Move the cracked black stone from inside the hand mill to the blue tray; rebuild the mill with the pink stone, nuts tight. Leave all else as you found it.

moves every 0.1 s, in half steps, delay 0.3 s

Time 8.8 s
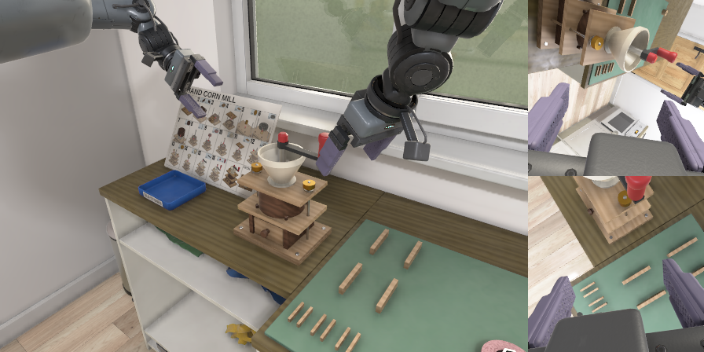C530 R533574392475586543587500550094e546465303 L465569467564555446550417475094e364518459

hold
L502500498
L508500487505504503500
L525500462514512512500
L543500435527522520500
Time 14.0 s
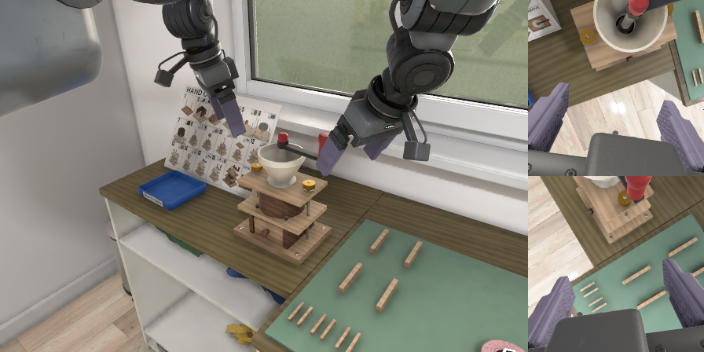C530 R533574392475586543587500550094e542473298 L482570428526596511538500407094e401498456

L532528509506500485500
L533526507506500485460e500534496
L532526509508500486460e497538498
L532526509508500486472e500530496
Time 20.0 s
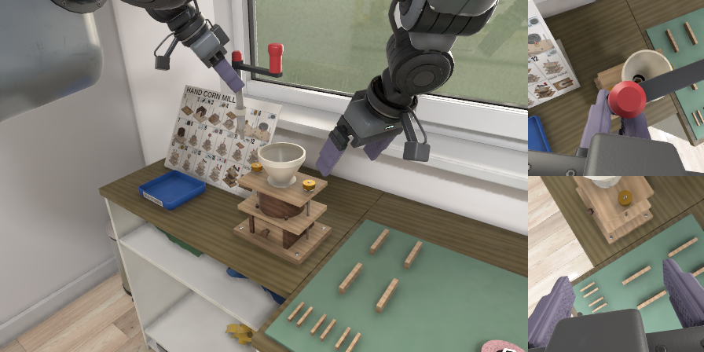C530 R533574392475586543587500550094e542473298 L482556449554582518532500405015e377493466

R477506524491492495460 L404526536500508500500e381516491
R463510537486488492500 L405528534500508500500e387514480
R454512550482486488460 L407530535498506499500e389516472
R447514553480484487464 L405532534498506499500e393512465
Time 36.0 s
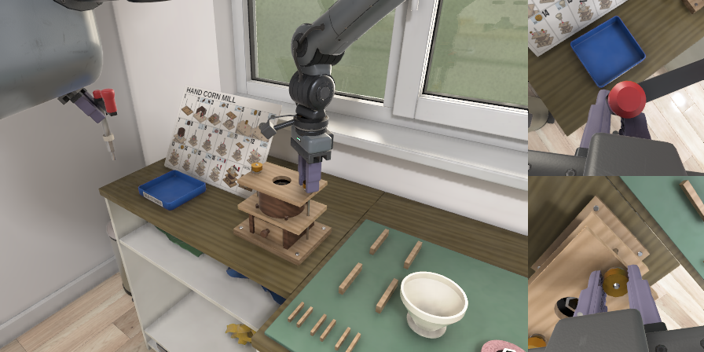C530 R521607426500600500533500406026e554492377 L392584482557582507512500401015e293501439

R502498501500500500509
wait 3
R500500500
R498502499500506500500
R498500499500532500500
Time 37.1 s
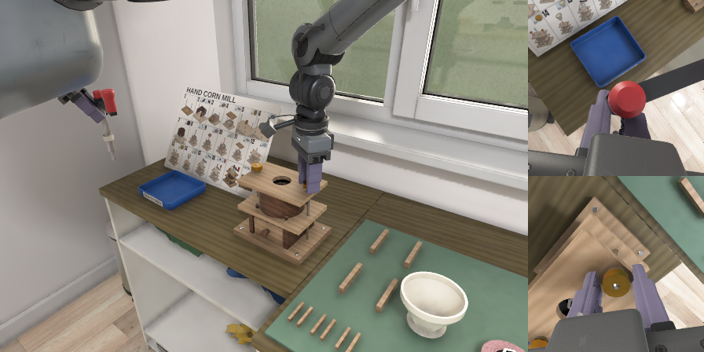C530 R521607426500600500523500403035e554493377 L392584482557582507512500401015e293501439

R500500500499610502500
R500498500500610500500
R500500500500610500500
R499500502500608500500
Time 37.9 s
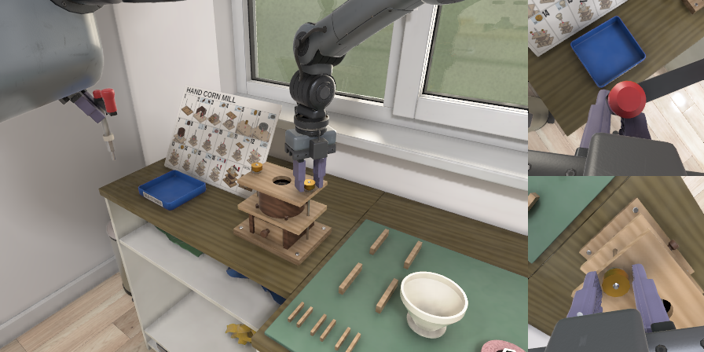C530 R521607426500600500403500475035e555498373 L392583482557582507512500401015e293501439

R499500502500610500500
R499500502500608500500e500508496
R500500500500608500500
R500500500500610500500
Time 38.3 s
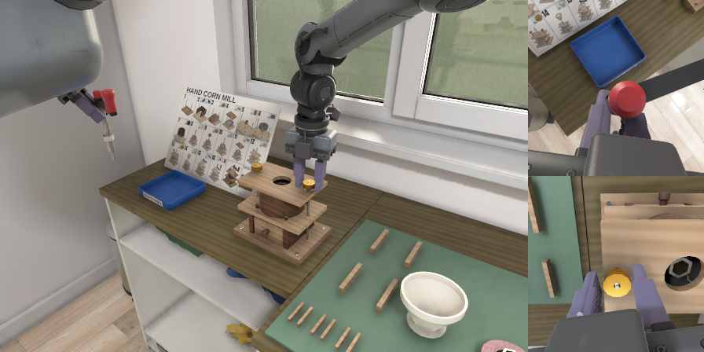C530 R521607426500600500417500555035e555501372 L392584482557582507512500401015e293501439

R500500500500610500500e500504500
R500500500500610500500
R499498502500610500500
R500500500499610502500
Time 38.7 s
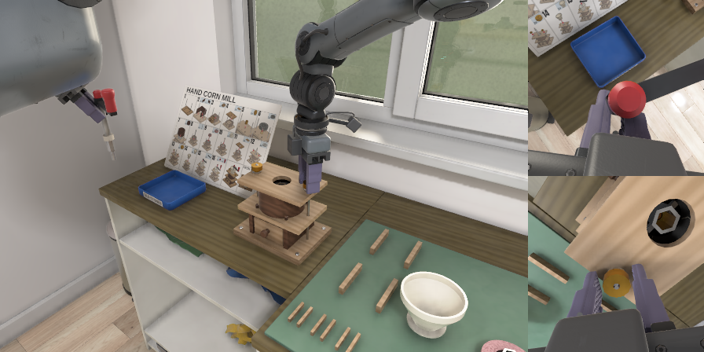C530 R521607426500600501484500599035e555503370 L392584482557582507512500401015e293501439

R500500500500610500500
R500500500500610500500
R499500502500610500500e499502502
R500500500500610500500
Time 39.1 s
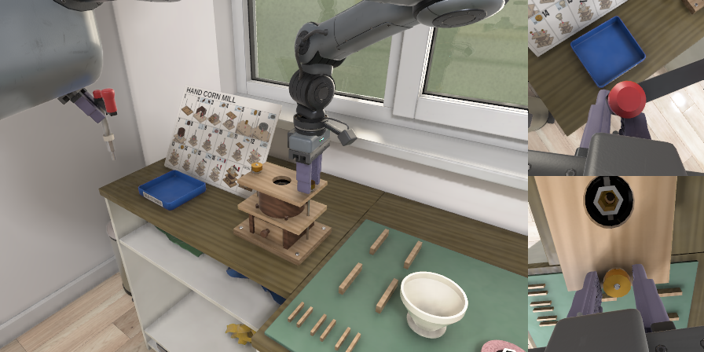C530 R521607426500600500563500578035e555505370 L392583482557582507512500401015e293501439

R501500503500608500500
R500500500499608502500
R500500500500608500500
R500500500500596500500
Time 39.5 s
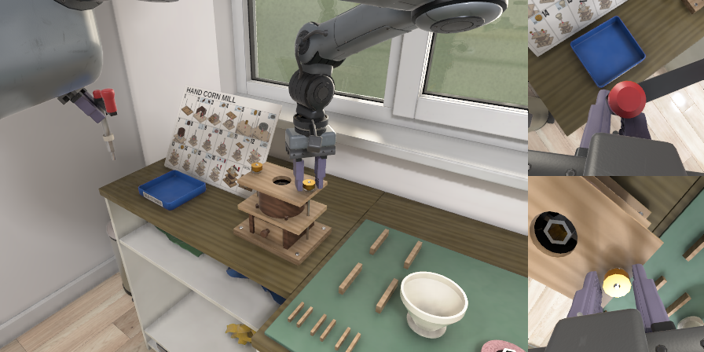C530 R521607426501600500600499506035e555506369 L392583482557582507512500401015e293501439

R500500500500576500466e500500500
R500500500500544500500
hold
hold
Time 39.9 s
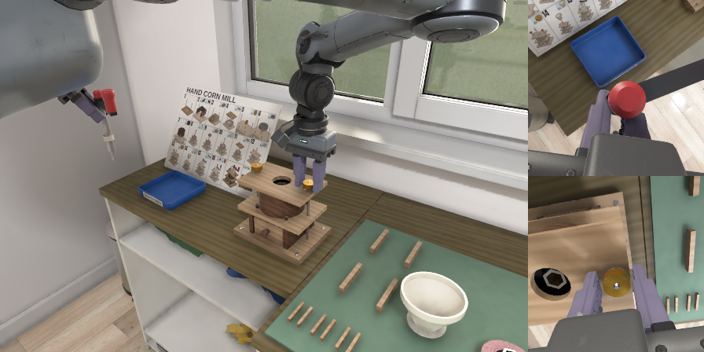C530 R521607426500600500575500434035e555509368 L392584482557582507512500401015e293501439

hold
hold
R502500501500494500500
R502500501500468500500
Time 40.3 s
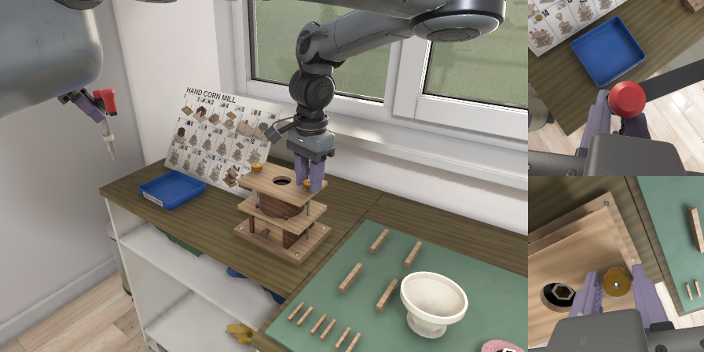C530 R521607426500600500561500421027e555509368 L392584482557582507512500401015e293501439

R502500501500440500500
R501500503500414500500
R501500503500398500500
R499500502500392500500e502486505
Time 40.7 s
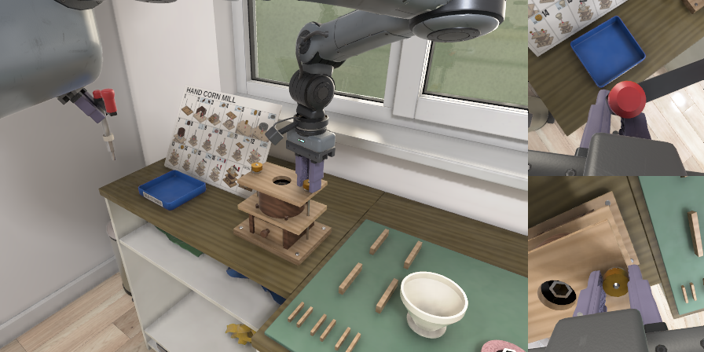C530 R521607426500600500569500427026e555508368 L392584482557582507512500401015e293501439

R499500502500390500500
R499500502500390500500
R499500502500390500500
R499500502500390500500
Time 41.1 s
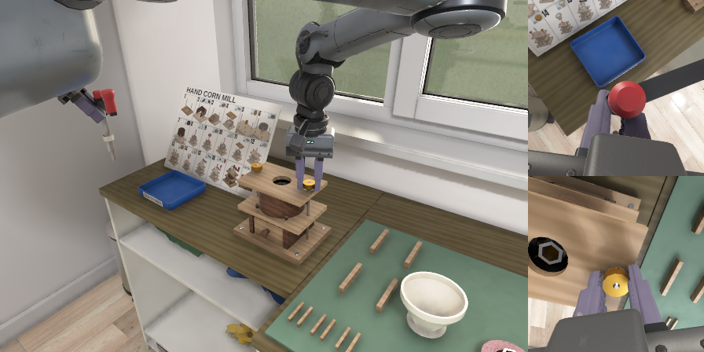C530 R521607426500600500600500491026e555507369 L392584482557582507512500401015e293501439

R499500502500390500500e502486505
R499500502500390500500
R499500502500390500500
R499500502500390500500
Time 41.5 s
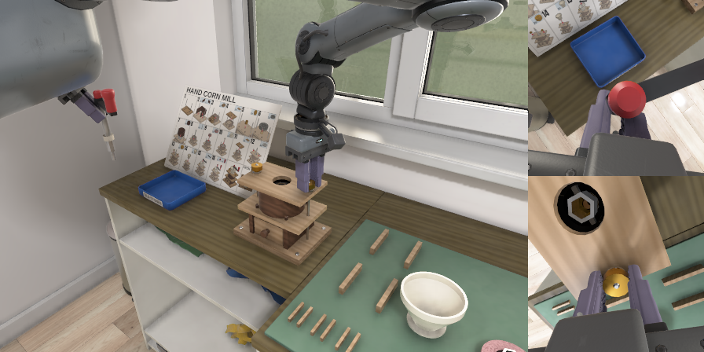C530 R521607426500600500574500568026e555506370 L392584482557582507512500401015e293501439

R497500501500390500500e500490504
R497500501500390500500
R497500501500390500500
R498500499500390500500e500488504
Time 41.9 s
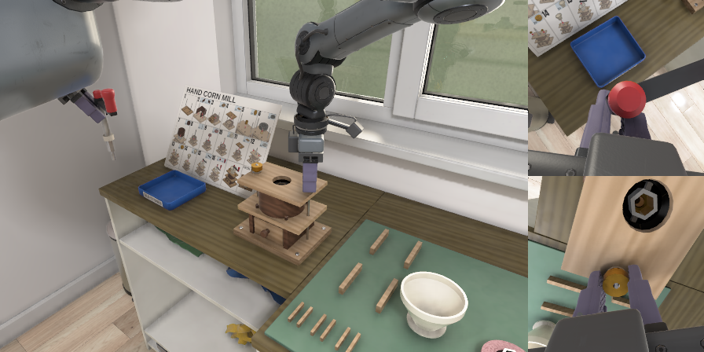C530 R522607426500600500499500600026e555503371 L392584482557582507512500401015e293501439

R498500499500390500500
R498500499500390500500
R498500499500390500500e499484511
R498500499500390500500
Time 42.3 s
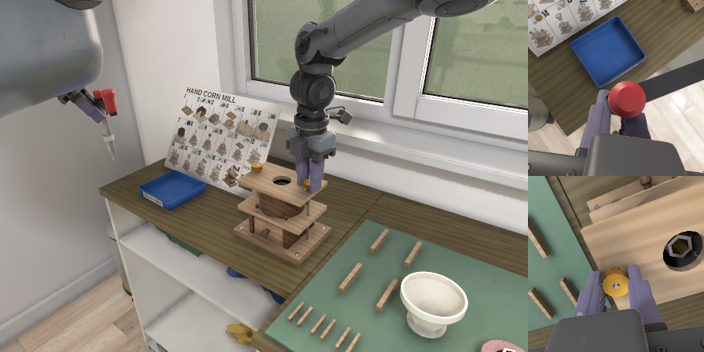C530 R521607426500600500426500567026e555501372 L392583482557582507512500401015e293501439

R498500499500390500500
R500500500500390500500
R500500500500390500500
R500500500500392500500e497484510
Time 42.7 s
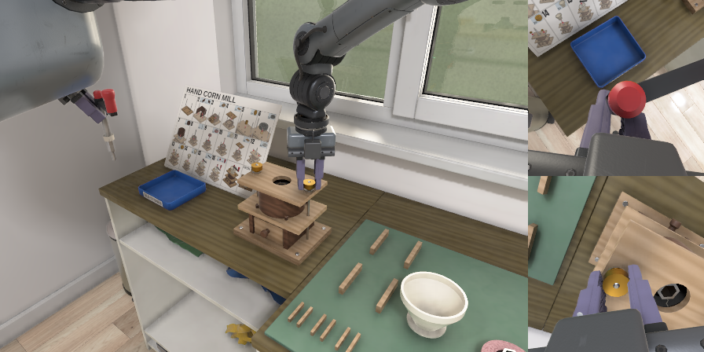C530 R521607426500600500401500490026e555498373 L392584482557582507512500401015e293501439

R500500500500392500500
R500500500500390500500
R500500500500392500500
R500500500500406500500
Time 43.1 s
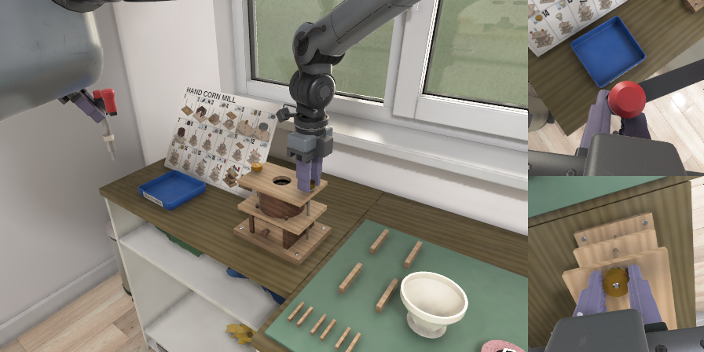C530 R521607426500600500440500420026e554496375 L392583482557582507512500401015e293501439

R500500500500424500500
R500500500500456500500
hold
R500500500500498500500
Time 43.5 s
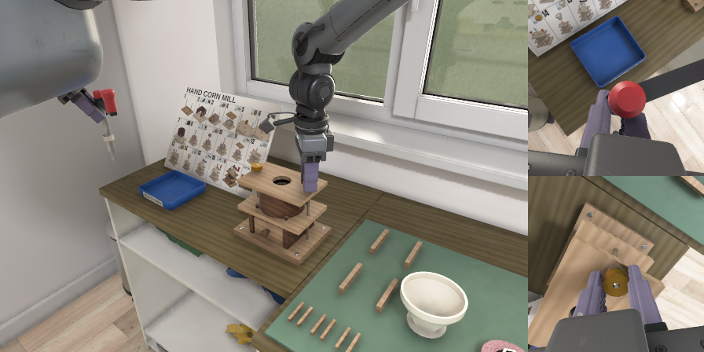C530 R521607426500600500514500401026e554494376 L392584482557582507512500401015e293501439

hold
R500500500500500500510
R500500500500500500508
hold
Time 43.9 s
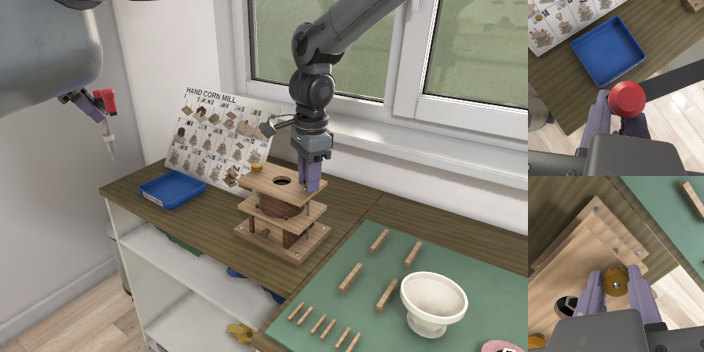C530 R521607426500600500533500406026e554493377 L392583482557582507512500401015e293501439

hold
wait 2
R502500501500506500500e500492504
R502500501500532500500
R499498502500560500500
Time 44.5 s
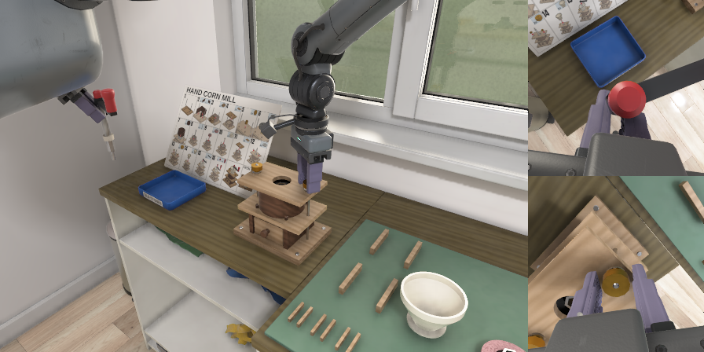C530 R521607426500600500533500406034e554493377 L392584482557582507512500401015e293501439

R500500500500586500500
R500500500500602500500
R500500500500608500500
R500500500500610500500
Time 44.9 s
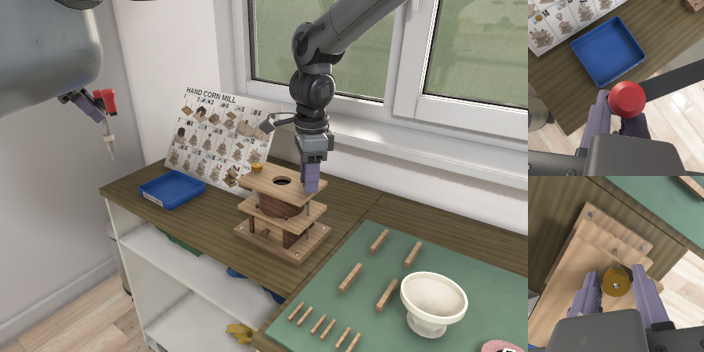C530 R521606426500600500502500400034e554493377 L392584482557582507512500401015e293501439

R499500502500610500500e501510494
R499500502500610500500
R499500502500610500500
R500502500500608500500e502506497
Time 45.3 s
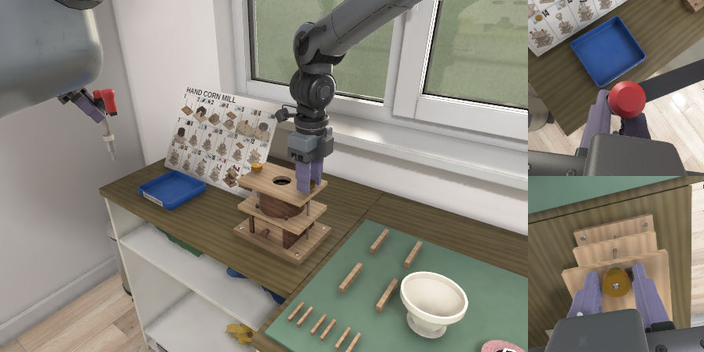C530 R521607426500600500428500431034e555497374 L392584482557582507512500401015e293501439

R500500500500610500500
R500498500500610500500
R500498500500610500500
R500500500500610500500
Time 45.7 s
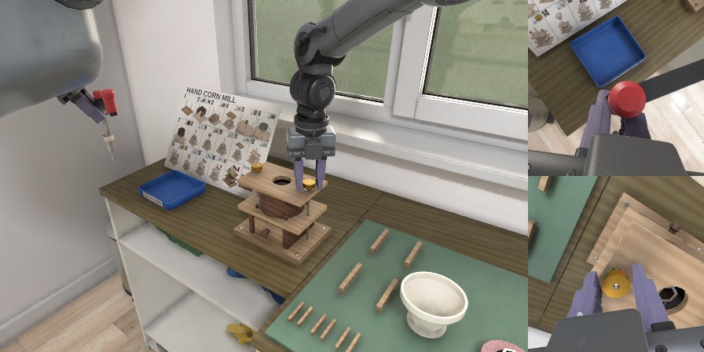C530 R521607426500600500400500506034e555499373 L392584482557582507512500401015e293501439

R500502500500610500500
R502500501500610500500e498506499
R502500501499610502500
R499500502500608500500
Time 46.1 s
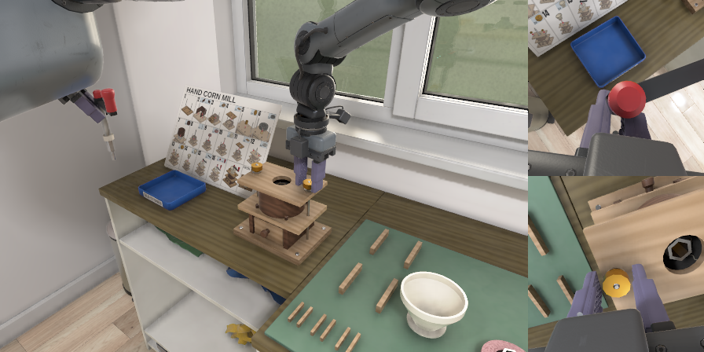C530 R521606426500600500438500578034e555501371 L392583482557582507512500401015e293501439

R498502499498608499500
R499500502500610500500e500504500
R501498503500610500500
R500498500500610500500
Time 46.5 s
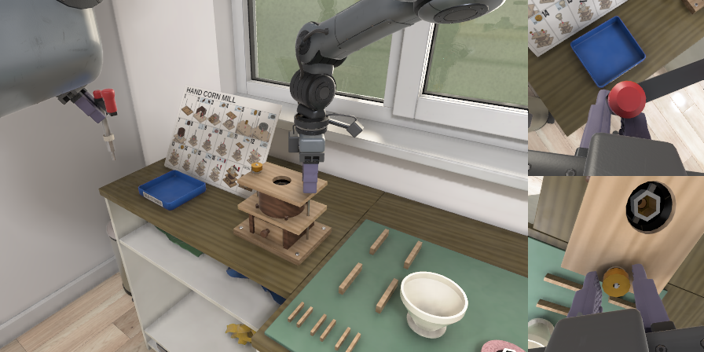C530 R521607426500600500515500599034e555503370 L392584482557582507512500401015e293501439

R500500500500610500500
R500502500500610500500
R500500500500610500500e499508497
R500500500500610500500
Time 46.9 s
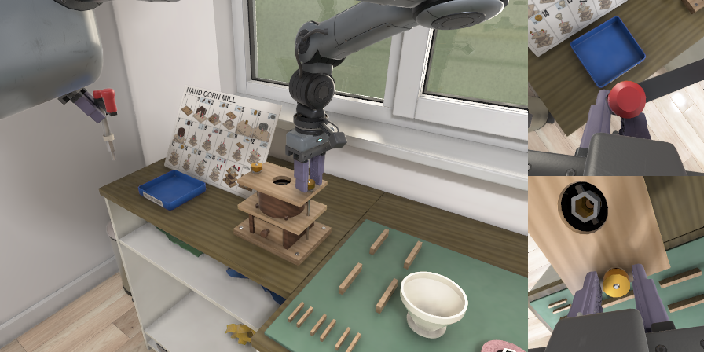C530 R521606426500600500584499555034e555505370 L392583482557582507512500401015e293501439

R500500500500610500500
R500500500500606500500e500506496
R500500500500594500500
R501500503500576500466
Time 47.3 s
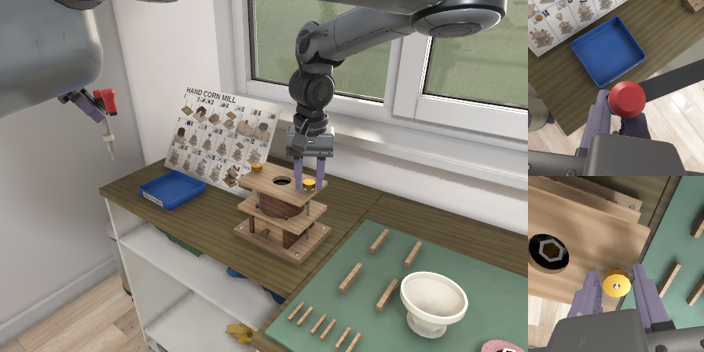C530 R521607426501600500597499475034e555507369 L392583482557582507512500401015e293501439

R500500500500544500500
hold
hold
hold
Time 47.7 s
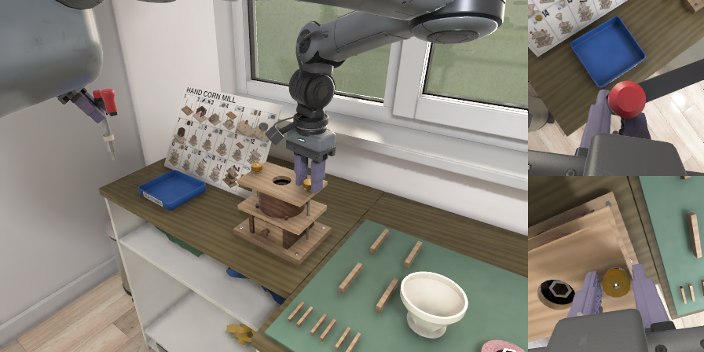C530 R521607426501600499563499422034e555509368 L392584482557582507512500401015e293501439

hold
R500500500500496500500
R500500500500470500500
R500500500500438500500e502488505
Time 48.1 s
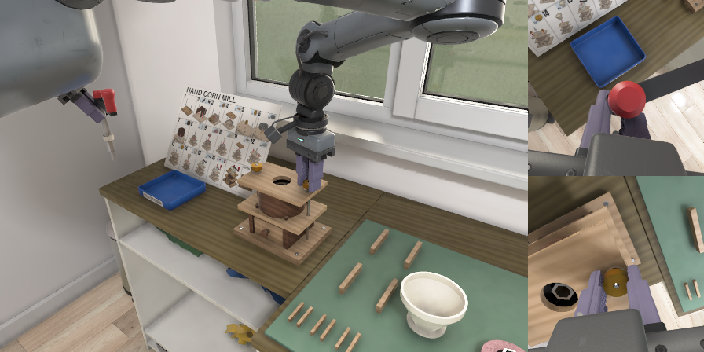C530 R521606426501600500561499421025e555509368 L392584482557582507512500401015e293501439

R500500500500412500500
R500500500500398500500
R499500502500392500500
R499500502500390500500
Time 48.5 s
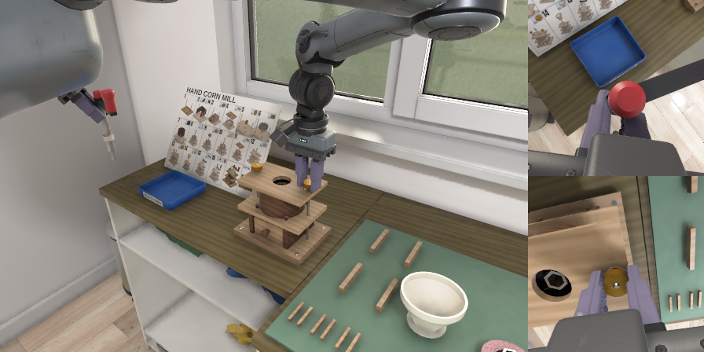C530 R521606426501600500583499444025e555508369 L392584482557582507512500401015e293501439

R499500502500390500500e500490504
R500500500500390500500
R500500500500390500500
R499500502500390500500e501486507
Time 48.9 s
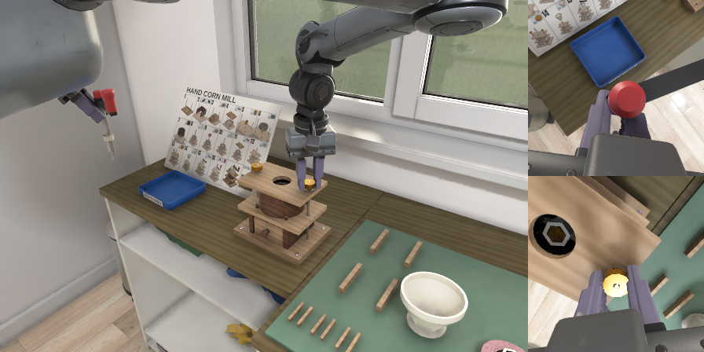C530 R521606426501600500598499522025e555507369 L392584482557582507512500401015e293501439

R499500502500390500500
R499500502500390500500
R499500502500392500500
R500500500500390500500
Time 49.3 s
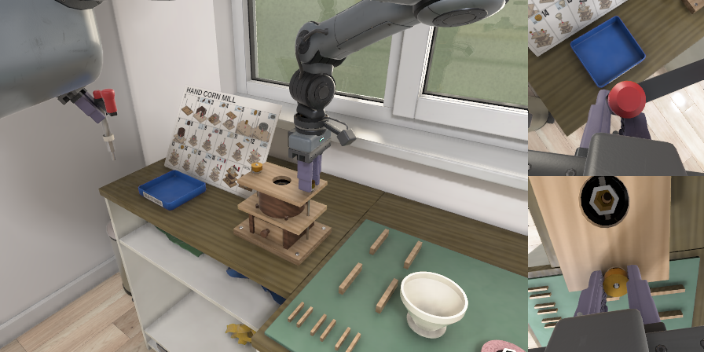C530 R521606426500600500549499587025e555504370 L392584482557582507512500401015e293501439

R500500500500390500500e500490504
R500500500500390500500
R500500500500390500500
R500500500500390500500e499484511
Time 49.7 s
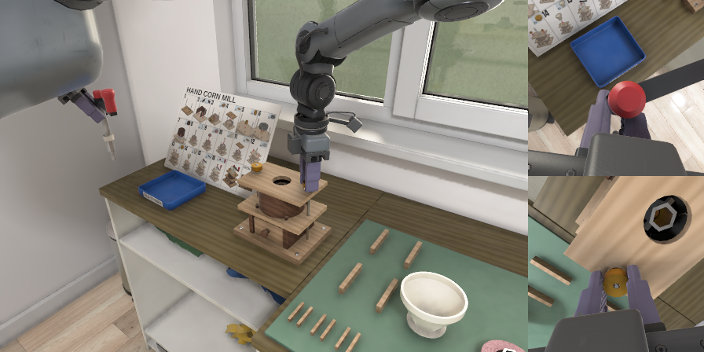C530 R521606426500600500469500595025e555503370 L392583482557582507512500401015e293501439

R500500500500390500500
R500500500500390500500
R500500500500390500500
R500500500500390500500
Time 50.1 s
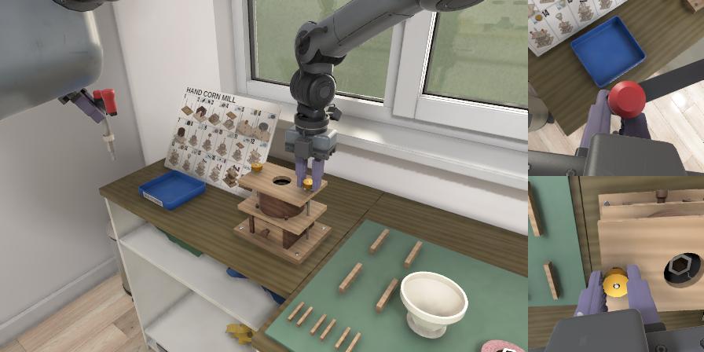C530 R521606426500600500409500541025e555500372 L392584482557582507512500401015e293501439

R500500500500390500500e497488510
R500500500500390500500
R500498500500392500500
R500498500500390500500e497486510
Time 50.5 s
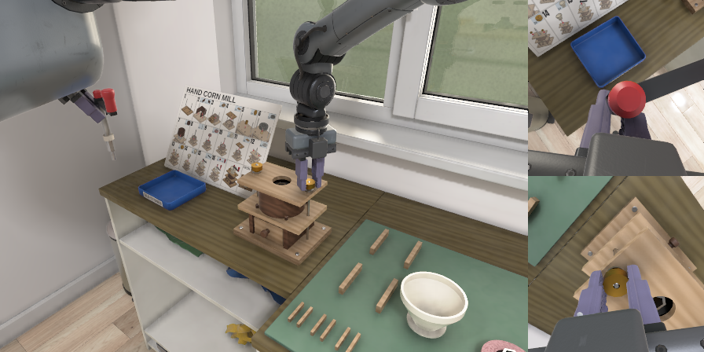C530 R521606426500600500408500460025e555498373 L392583482557582507512500401015e293501439

R500496500500390500500
R500494500500394500500
R500492500500406500500
R500492500500424500500e500484504
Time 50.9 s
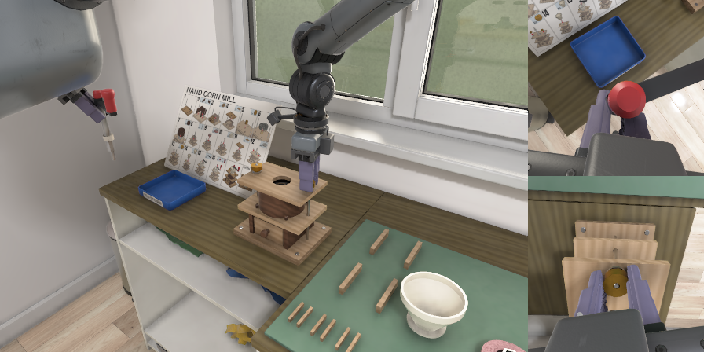C530 R521606426500600499468500405025e554495375 L392584482557582507512500401015e293501439

R500492500500456500500e498484503
R500492500500484500500
hold
hold
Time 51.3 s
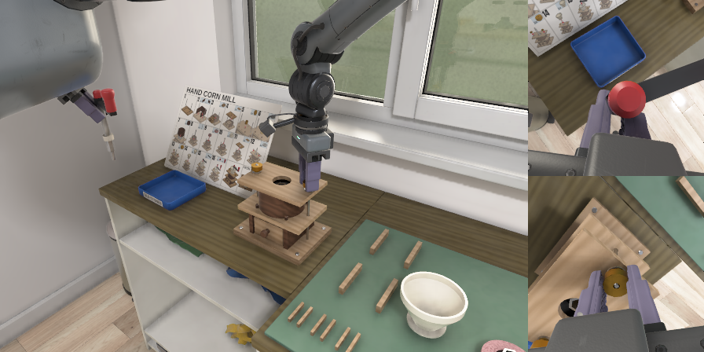C530 R521606426501600500530499405025e554493377 L392583482557582507512500401015e293501439

R500492500500500500510
hold
hold
hold
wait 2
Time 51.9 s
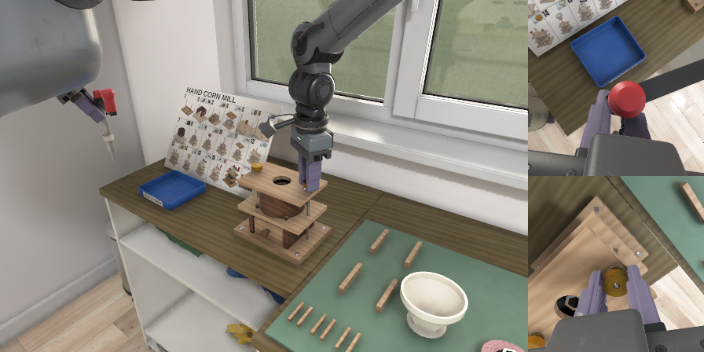C530 R521606426501600500534499406025e554492377 L392583482557582507512500401015e293501439

R500500500500506500500
R500500500500532500500
R500500500500562500500
R499500502500586500500
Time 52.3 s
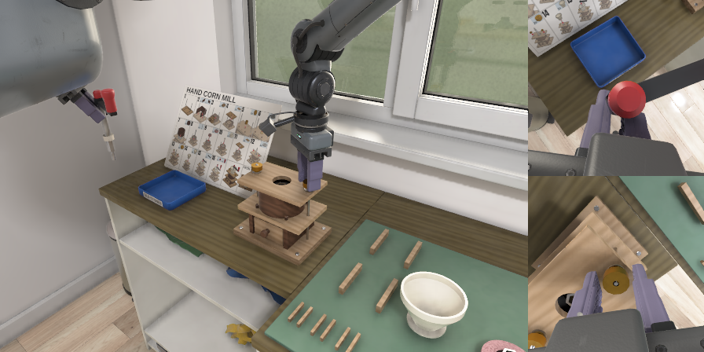C530 R521605426501600500533500406035e554492377 L392584482557582507512500401015e293501439

R500502500500602500500
R500502500500608500500
R500500500500610500500e502510492
R499500502500610500500
